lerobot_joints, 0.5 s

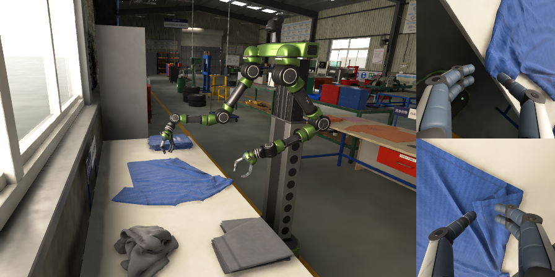R joints 8 25 68 27 -62 136, 673 -257 91, 0 0 -100, -86 -50 0, 31, tips 0 -25 145, 12 23 146, -12 24 147. L joints -6 -49 116 96 -18 56, 299 173 67, 57 0 -82, 65 -60 46, 40, tips 0 29 145, 12 -28 146, -12 -28 146. Torso joints 718. Base. Camera 971 1612 746, -29 -91 -28, -95 30 3
{"right_j1.pos": 7.7, "right_j2.pos": 24.7, "right_j3.pos": 68.4, "right_j4.pos": 26.7, "right_j5.pos": -62.2, "right_j6.pos": 136.1, "right_grip.pos": 25, "right_thumb_x.pos": 0.0, "right_thumb_y.pos": -24.9, "right_thumb_z.pos": 145.4, "right_index_x.pos": 11.5, "right_index_y.pos": 23.5, "right_index_z.pos": 146.4, "right_middle_x.pos": -11.5, "right_middle_y.pos": 23.9, "right_middle_z.pos": 146.7, "left_j1.pos": -5.6, "left_j2.pos": -48.8, "left_j3.pos": 116.2, "left_j4.pos": 96.3, "left_j5.pos": -17.7, "left_j6.pos": 55.5, "left_grip.pos": 31, "left_thumb_x.pos": 0.0, "left_thumb_y.pos": 28.9, "left_thumb_z.pos": 145.2, "left_index_x.pos": 11.5, "left_index_y.pos": -27.7, "left_index_z.pos": 146.4, "left_middle_x.pos": -11.5, "left_middle_y.pos": -27.8, "left_middle_z.pos": 146.3, "t1.pos": 717.6, "forward.pos": 0.0, "left.pos": 0.0, "turn_left.pos": 0.0}

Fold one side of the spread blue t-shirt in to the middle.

{"right_j1.pos": 7.4, "right_j2.pos": 25.2, "right_j3.pos": 66.8, "right_j4.pos": 26.6, "right_j5.pos": -61.6, "right_j6.pos": 135.6, "right_grip.pos": 19, "right_thumb_x.pos": 0.0, "right_thumb_y.pos": -20.9, "right_thumb_z.pos": 144.4, "right_index_x.pos": 11.5, "right_index_y.pos": 20.5, "right_index_z.pos": 145.4, "right_middle_x.pos": -11.5, "right_middle_y.pos": 20.9, "right_middle_z.pos": 145.7, "left_j1.pos": -5.3, "left_j2.pos": -48.9, "left_j3.pos": 116.1, "left_j4.pos": 97.4, "left_j5.pos": -18.1, "left_j6.pos": 54.3, "left_grip.pos": 31, "left_thumb_x.pos": 0.0, "left_thumb_y.pos": 29.0, "left_thumb_z.pos": 145.1, "left_index_x.pos": 11.5, "left_index_y.pos": -27.8, "left_index_z.pos": 146.3, "left_middle_x.pos": -11.5, "left_middle_y.pos": -27.9, "left_middle_z.pos": 146.2, "t1.pos": 717.6, "forward.pos": 0.0, "left.pos": 0.1, "turn_left.pos": 0.0}
